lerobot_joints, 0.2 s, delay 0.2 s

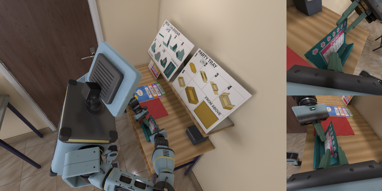R joints 113 35 -111 111 89 -16 144, 460 19 94, 10 79 -60, 94 12 32, 23. L joints 59 54 -62 131 -141 43 17, 418 98 53, 43 -64 -64, -83 -56 0, 0. Torso joints 396. Base. Camera 254 -513 1106, 13 65 -75, 98 -20 0
{"right_j1.pos": 113.5, "right_j2.pos": 34.8, "right_j3.pos": -111.5, "right_j4.pos": 110.5, "right_j5.pos": 88.6, "right_j6.pos": -16.5, "right_j7.pos": 143.6, "right_grip.pos": 21, "left_j1.pos": 58.9, "left_j2.pos": 54.3, "left_j3.pos": -62.4, "left_j4.pos": 131.1, "left_j5.pos": -141.2, "left_j6.pos": 43.4, "left_j7.pos": 16.8, "left_grip.pos": 0, "t1.pos": 396.1, "forward.pos": 0.0, "left.pos": 0.0, "turn_left.pos": 0.0}

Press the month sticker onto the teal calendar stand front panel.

{"right_j1.pos": 113.5, "right_j2.pos": 34.8, "right_j3.pos": -111.5, "right_j4.pos": 110.5, "right_j5.pos": 88.3, "right_j6.pos": -16.4, "right_j7.pos": 143.8, "right_grip.pos": 20, "left_j1.pos": 60.6, "left_j2.pos": 47.6, "left_j3.pos": -64.0, "left_j4.pos": 129.4, "left_j5.pos": -145.0, "left_j6.pos": 48.0, "left_j7.pos": 19.7, "left_grip.pos": 0, "t1.pos": 396.0, "forward.pos": 0.0, "left.pos": 0.0, "turn_left.pos": 0.0}
